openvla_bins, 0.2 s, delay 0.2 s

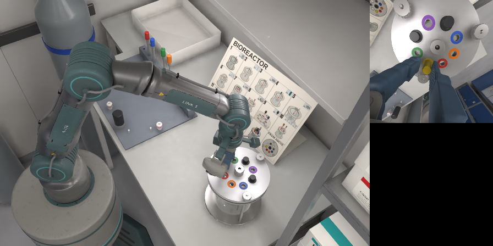R 125 127 1164, -2 62 79, -42 71 -57, 25. Base. Camera 1223, 0 -60 -80

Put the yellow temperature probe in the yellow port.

126 116 116 128 128 128 69 128 128 128
